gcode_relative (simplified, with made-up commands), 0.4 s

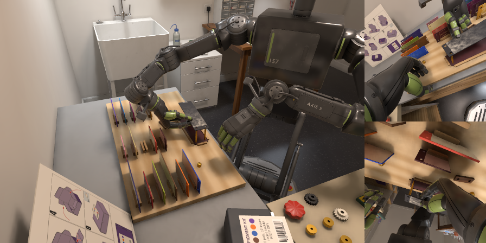R 398 -260 94, -52 85 -11, -5 -16 -99, 0, tips 15 40 124, 24 52 126, 6 54 126, -10 43 56, -22 41 51. L 430 -89 88, -9 -11 -99, -80 61 0, 35, tips 15 -22 125, 21 -71 125, 4 -72 126, -12 -73 122, -27 -75 109. Base. Camera 1046 66 618, -71 -39 -59, -48 88 0

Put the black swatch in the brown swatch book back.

T1 G91 G1 X0.3 Y0.2 Z-5.3 A-3.6 B1.5 C-0.1 S0.0
T2 G91 G1 X0.0 Y0.0 Z0.0 A0.0 B0.0 C0.0 S35.1
